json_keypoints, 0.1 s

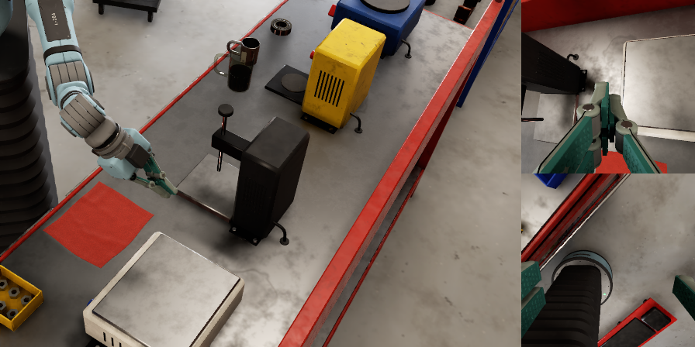R 552 -212 226, 0 0 -100, 0 -100 0, 120. L 565 397 305, 14 59 -79, 72 -61 -33, 0. Camera 1367 249 1259, -63 27 -73, 26 96 13
{"right": {"points": [552.4, -212.3, 346.2, 552.3, -142.2, 226.2, 552.2, -282.1, 226.1]}, "left": {"points": [548.2, 325.3, 400.5, 572.1, 390.5, 302.1, 557.8, 402.7, 308.8]}}

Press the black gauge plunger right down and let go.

{"right": {"points": [552.0, -212.1, 346.5, 552.0, -142.0, 226.5, 551.9, -282.0, 226.5]}, "left": {"points": [531.5, 337.8, 392.6, 555.0, 414.6, 302.8, 538.8, 424.7, 309.5]}}
